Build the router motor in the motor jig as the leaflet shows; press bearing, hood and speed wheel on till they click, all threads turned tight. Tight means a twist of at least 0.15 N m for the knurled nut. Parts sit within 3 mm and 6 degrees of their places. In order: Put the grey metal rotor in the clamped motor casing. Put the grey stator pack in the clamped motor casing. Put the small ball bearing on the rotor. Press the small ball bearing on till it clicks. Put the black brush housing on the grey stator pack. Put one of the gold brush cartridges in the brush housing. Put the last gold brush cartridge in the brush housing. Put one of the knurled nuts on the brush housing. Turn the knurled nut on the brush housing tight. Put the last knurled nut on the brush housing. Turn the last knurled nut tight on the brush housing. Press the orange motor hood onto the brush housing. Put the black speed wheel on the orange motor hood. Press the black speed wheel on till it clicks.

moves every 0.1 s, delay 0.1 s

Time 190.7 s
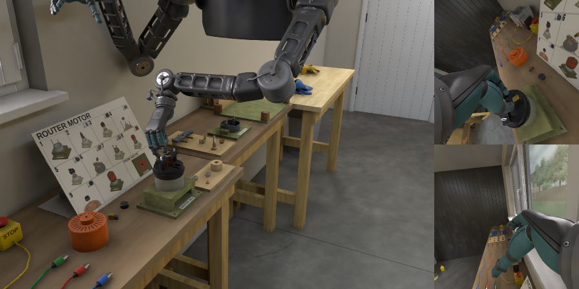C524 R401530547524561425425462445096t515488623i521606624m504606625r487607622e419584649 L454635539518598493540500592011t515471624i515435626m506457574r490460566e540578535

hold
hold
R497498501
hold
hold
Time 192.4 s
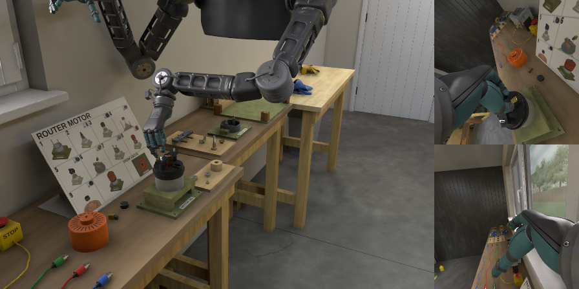C524 R400530547523562425426461445096t515488623i521606624m504606625r487607622e423587644 L453635539517598493540500592011t515471624i515435626m506457574r490460566e540577535

hold
hold
L500499500
L500498500
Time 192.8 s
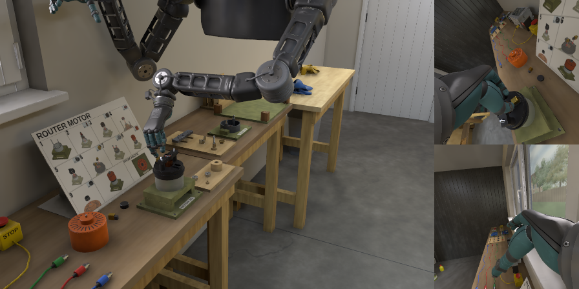C524 R400530547523562425426461445096t515488623i521606624m504606625r487607622e424588641 L453635539517598493540500592011t515471624i515435626m506457574r490460566e540577535

hold
hold
hold
B503500500
B513500500
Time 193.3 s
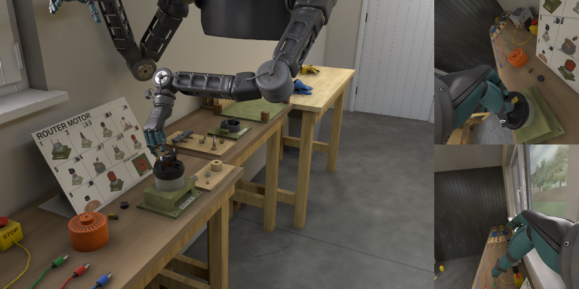C524 R400530547523562425426461445096t515488623i521606624m504606625r487607622e424588641 L453634539517598493540500592011t515471624i515435626m506457574r490460566e540577535

B528500500
B542500499
B553500499
B559500499
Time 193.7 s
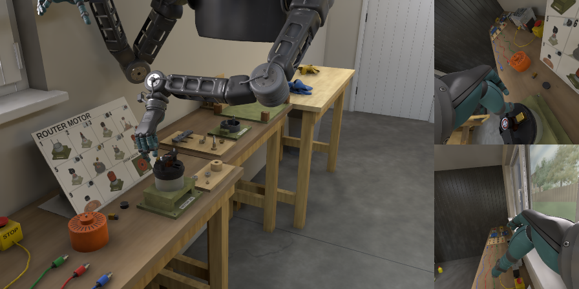C524 R394530536523562425426461445096t515488623i521606624m504606625r487607622e419588632 L447634528517598493540500592011t515471624i515435626m506457574r490460566e536577526

B562501500
B560501500
R500500500 B555500499
B545500499
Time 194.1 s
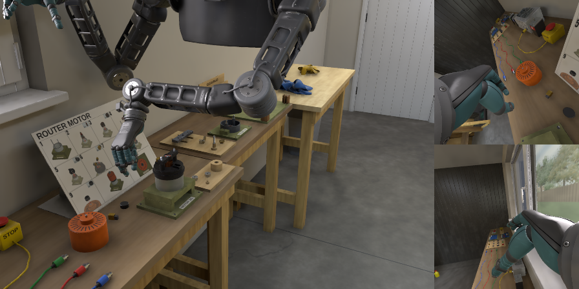C524 R382530513523562425426461445096t515488623i521606624m504606625r487607622e408588609 L435634505517598493540500592011t515471624i515435626m506457574r490460566e524577503

B533500499
B518500500
hold
hold
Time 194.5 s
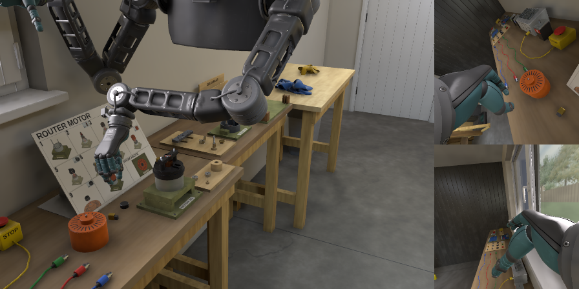C524 R376530502523562425426461445096t515488623i521606624m504606625r487607622e401588596 L429634494517598493540500592011t515471624i515435626m506457574r490460566e517577490

hold
hold
hold
L498506503501498502500t500503500i500497500
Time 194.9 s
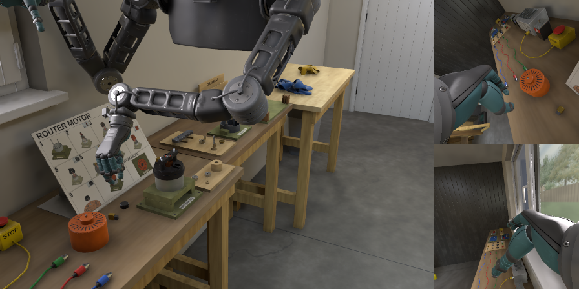C524 R376530503523562425426461445096t515488623i521606624m504606625r487607622e401588597 L429634495517598493540500592011t515471624i515435626m506457574r490460566e517577490

L496512506501496505500
L493521512502494508500
L491528515503492510500
L490533517504491512500
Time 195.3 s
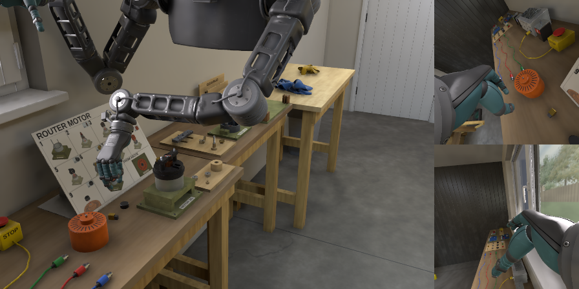C524 R376530503523562425426461445096t515488623i521606624m504606625r487607622e401588596 L427641498510599496534501594015t515474624i515432626m506457574r490460566e517580493

L490534517503490513500
L490534517503490513500e497509521
L490532517503491512500
L491526513503493511500
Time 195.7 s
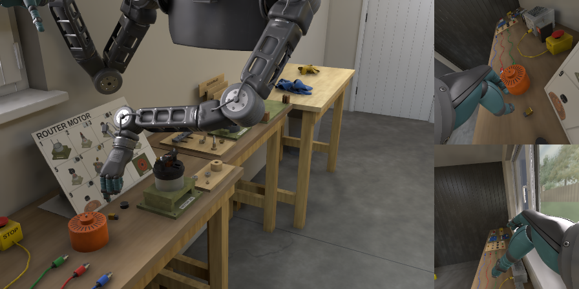C524 R376530503523562425426461445096t515488623i521606624m504606625r487607622e401588596 L421655506492600501520501598015t515474624i515432626m506457574r490460566e516585503

L493521512503494509500
L496514507502496506500
L497508505501498503500
L499504502500499501500
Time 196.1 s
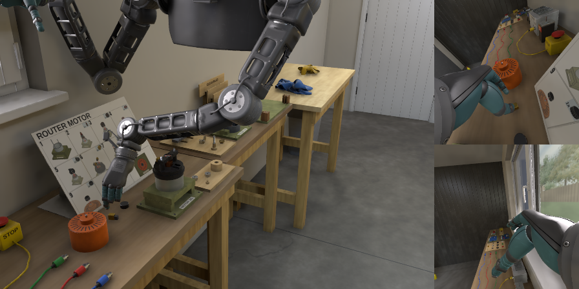C524 R376530503523562425426461445096t515488623i521606624m504606625r487607622e401588596 L418663510480598503512500599015t515474624i515432626m506457574r490460566e515587510

hold
hold
L500500499
hold
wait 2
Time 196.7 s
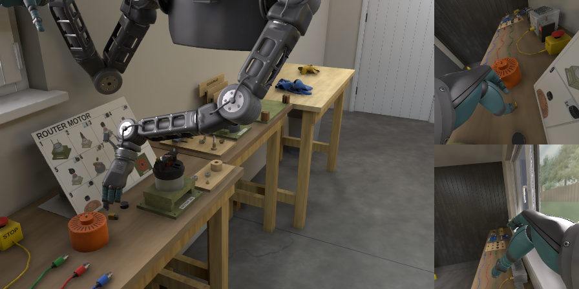C524 R376530503523562425426461445096t515488623i521606624m504606625r487607622e401588596 L418664510480598503512500599015t515474624i515432626m506457574r490460566e514587511

Le497496495
Le493491488
Le489487484
L500500500e488486484
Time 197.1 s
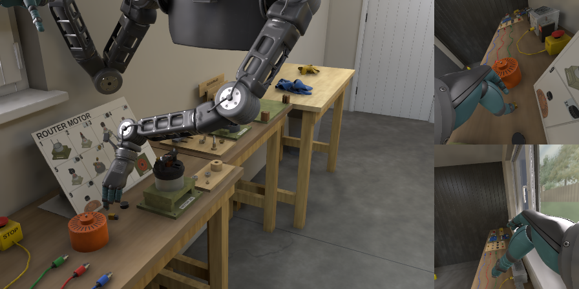C524 R376530503523562425426461445096t515488623i521606624m504606625r487607622e401588596 L418664510480598502512500599015t515474624i515432626m506457574r490460566e513585509

Le487485485
L500500501e487484487
L500506500
L500513500500499500500e499504511
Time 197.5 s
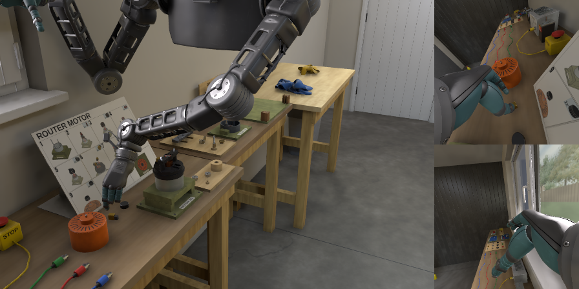C524 R376530503523562425426461445096t515488623i521606624m504606625r487607622e401588596 L418664510479598502512500599015t515474624i515432626m506457574r490460566e507579502

L501518501e502510519
L500514502e501507515
Le500503506
hold
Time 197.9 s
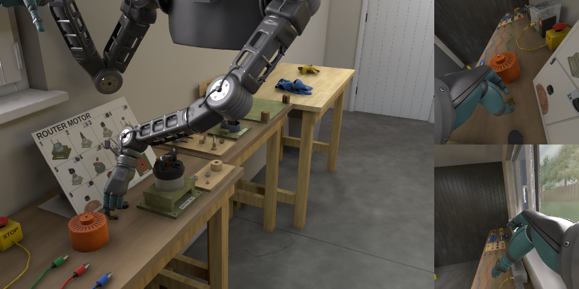C524 R376530503523562425426461445096t515488623i521606624m504606625r487607622e401588597 L418670511480598502511500599015t515474624i515432626m506457574r490460566e507581508

hold
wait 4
R500502500 L500502500
R500505500e500505500 L500505500e500506500
R500508500e499508499 L500508500e500509500
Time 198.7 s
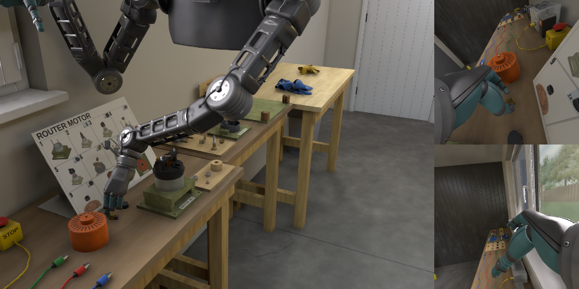C524 R376530503523562425426461445096t515488623i521606624m504606625r487607622e401588597 L418670510480598502511500599015t515474624i515432626m506457574r490460566e507581508

R500506500e498507499 L500506500e500507499
hold
hold
hold
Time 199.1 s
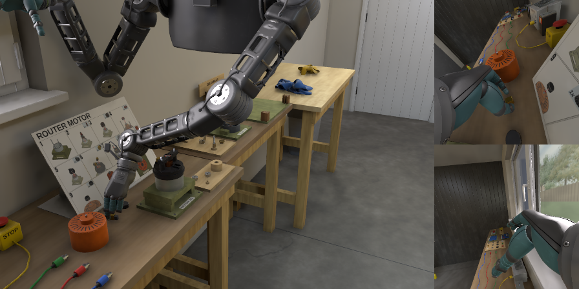C524 R376532503523562425426461445096t515488623i521606624m504606625r487607622e401591596 L418672510480598502511500599015t515474624i515432626m506457574r490460566e507584508

L501502500500500501500
L501503500501500502500e506505501
L501504500501500502500e504504501
L501504500e500500501
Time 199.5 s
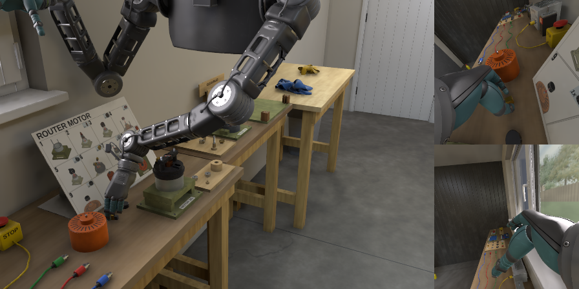C524 R376533503523562425426461445096t515488623i521606624m504606625r487607622e401591596 L419673510478598503511499599015t515474624i515432626m506457574r490460566e508584508

Le498498500
L500501500
hold
hold
hold
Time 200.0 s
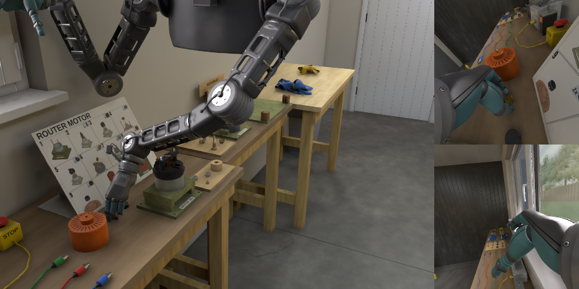C524 R376533503523562425426461445096t515488623i521606624m504606625r487607622e401591596 L418674510477597503511500599015t515474624i515432626m506457574r490460566e508584508

Lt500495500i500506500
hold
Lt500495500i500506500
Lt500496500i501506500
Lt500497500i501506500
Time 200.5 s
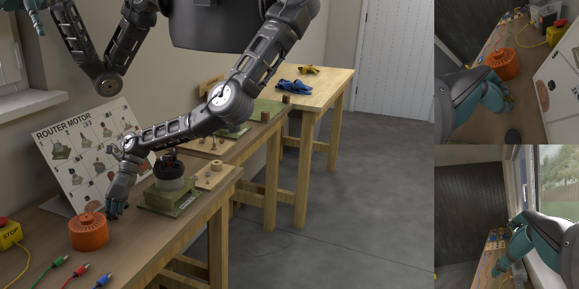C524 R376532503523562425426461445096t515488623i521606624m504606625r487607622e401591596 L418674510477597503511500599007t515469624i516438626m506457574r490460566e508584508

Lt500496500i501506500
Lt500498500i500505500
Lt500496499i500505498
L500500500t500492497i501509496m500500497r500500497
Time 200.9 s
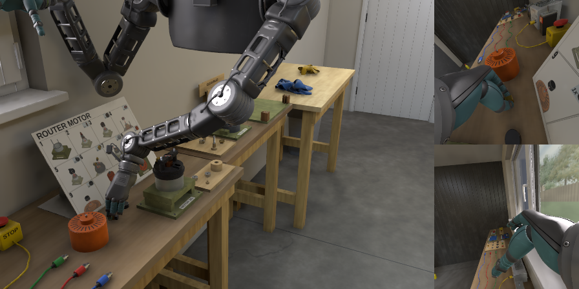C524 R376532503523562425426461445096t515488623i521606624m504606625r487607622e401591596 L418674510477597503511500599003t515468625i516443627m506457574r490460566e508584508

Lt501488496i502511495
Lm501500497r500500497
Li502511496m501500497r500500497
Lm500500497
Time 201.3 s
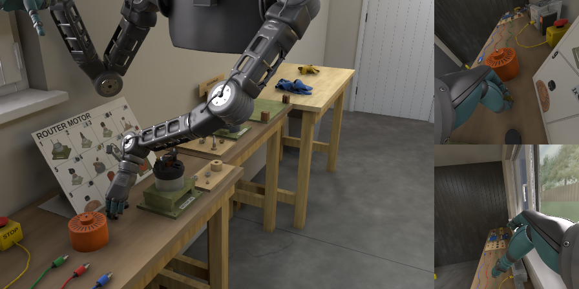C524 R376532503523562425426461445096t515488623i521606624m504606625r487607622e401591596 L418674510477597503511500599002t515467624i516444625m506456571r490460563e508584508

Lm500500497r500500497
hold
L500494500m500500497r500499497
L501484500500501500500e509503491
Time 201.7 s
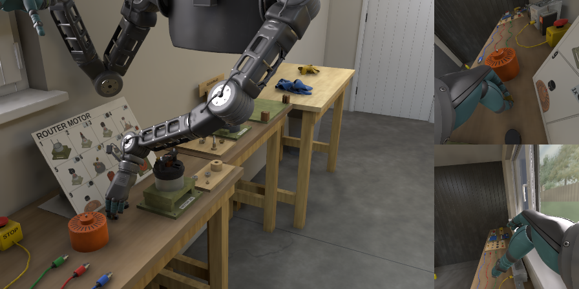C524 R376532503523562425426461445096t515488623i521606624m504606625r487607622e401591596 L418674510477597503511500599002t515467624i516444625m507456568r490460559e508584508

L503478501500506500500e519507486
L507477503500513500500m500500497r500499498e528510482
L509478503500518500500e533510482
L510480503500520500500e533509485
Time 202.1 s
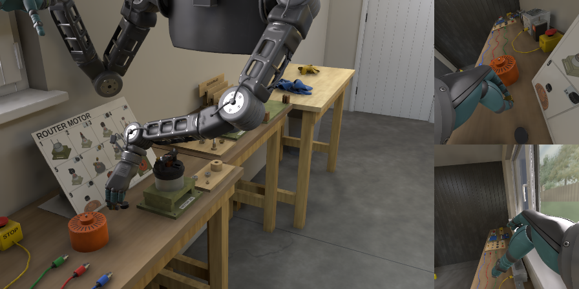C524 R376532503523562425426461445096t515488623i521606624m504606625r487607622e401591596 L420665511478597506523499597002t515467624i516444625m506456564r490458557e515587503

L510481503500520500500m500499499r500499499e530505484
L510482503500519500500
L509482503500519500500
L509482504501520500500
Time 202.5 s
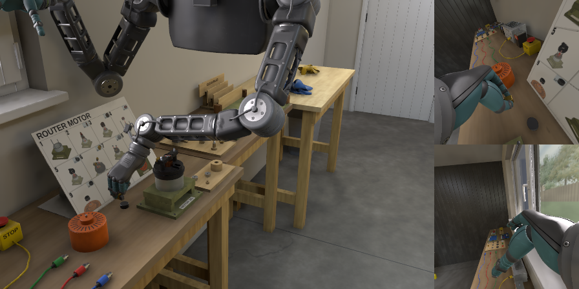C524 R376533503523562425426461445096t515488623i521606624m504606625r487607622e401591596 L425657513481597512550499587002t515467624i516444625m507455563r490457555e528589495

L509482504501520500500
L510482503501520500500e513485474
L509481504501519500500e510483474
L509481503500519500500e509482476
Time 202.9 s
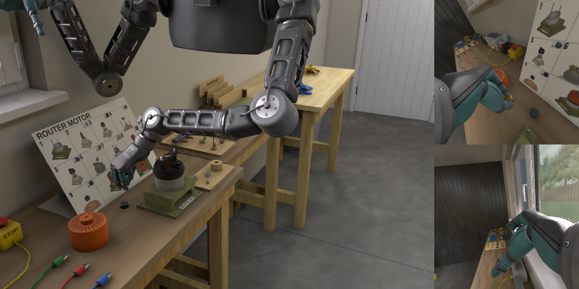C524 R376532503523562425426461445096t515488623i521606624m504606625r487607622e401591596 L429649515485597518573499568002t515467624i516444625m507455563r490457555e534584485

L509482504500520500500e508482477
L510482504501520500500e507480477
L509482504501519500500e505478478
L509481504501519500500
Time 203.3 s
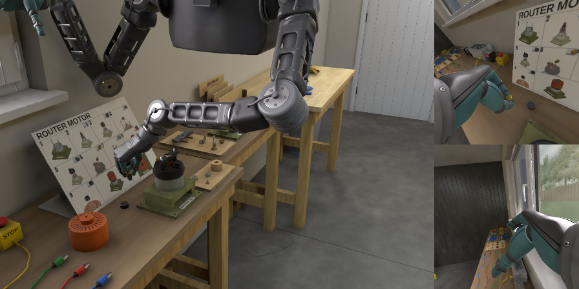C524 R376532503523562425426461445096t515488623i521606624m504606625r487607622e401591596 L433641517491597521590499544002t515467624i516444625m507455563r490457555e538576475

L509481504501520500500
L510482504500520499500
L509482504500520500500
L509482504501520500500
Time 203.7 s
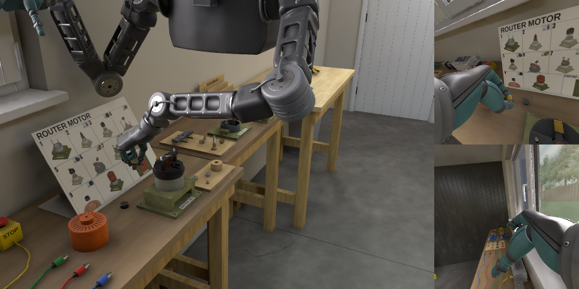C524 R376532503523562425426461445096t515488623i521606624m504606625r487607622e401591596 L437633519497597523599499517002t515467624i516444625m507455563r490457555e539566466

L509482503501519499500
L509481504500519499500t502488497e491464485
L509482505500520500500
L509484504501520500500
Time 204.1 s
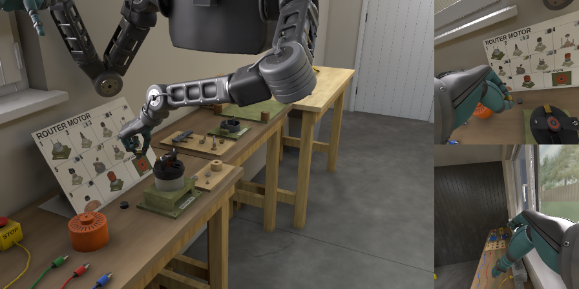C524 R376532503523562425426461445096t515488623i521606624m504606625r487607622e401591596 L441625520504597523599499488002t515467624i516444625m507455563r490457555e537553460

L509488504501520500500
L509494505501519500500
L510499505500519499500
L510501505500520499500
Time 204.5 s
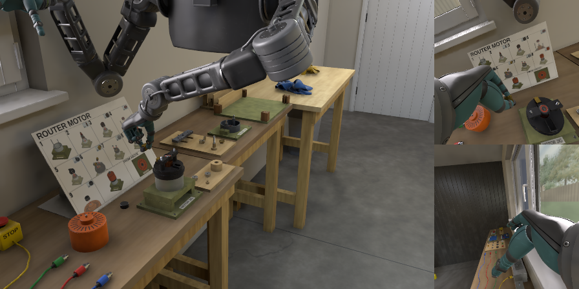C524 R376532503523562425426461445096t515488623i521606624m504606625r487607622e401591596 L445621522510597522592499460002t515466624i516443625m507455563r490457555e533540457

L507501503501516500500
L504501503501508500500
L501500501
hold
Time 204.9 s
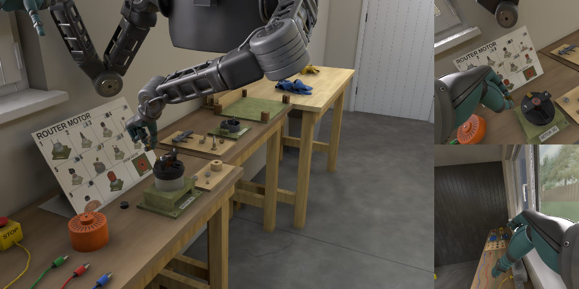C524 R376533503523562425426461445096t515488623i521606624m504606625r487607622e401591596 L448621523515597520583499445002t515466624i516443625m507455563r490457555e531540457

hold
L504501502500508500500
L508502504500516500500
L509501505500520500500
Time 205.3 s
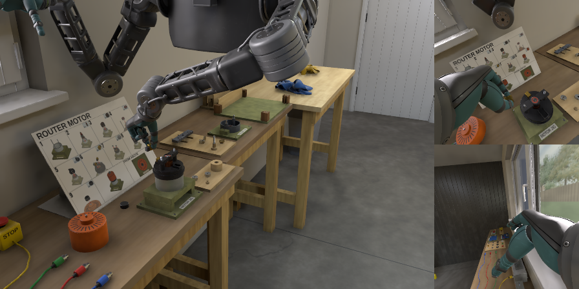C524 R376532503523562425426461445096t515488623i521606624m504606625r487607622e401591596 L449621524516597519579499438002t515466624i516443625m507455563r490457555e531541457

L509501504500520500500
L509501505501520500500
L510502505501519500500e492505504
L509502505500519500500
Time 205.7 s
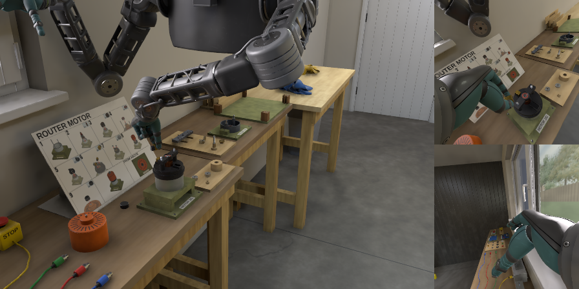C524 R376533503523562425426461445096t515488623i521606624m504606625r487607622e401591596 L453622526521597514558500418002t515466624i516443625m507455563r490457555e530545459

L509501504500520500500
L510501505500520500500
L510501505500519500500
L509502505500519500500
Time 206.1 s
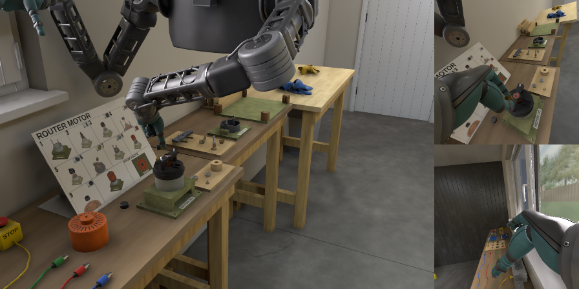C524 R376532503523562425426461445096t515488623i521606624m504606625r487607622e401591596 L457623528524597508532500405002t515466624i516443625m507455563r490457555e526547461

L509502505500520500500e486500506
L510502505500520499500e485497506
L510501504500520499500
L510501505500519500500
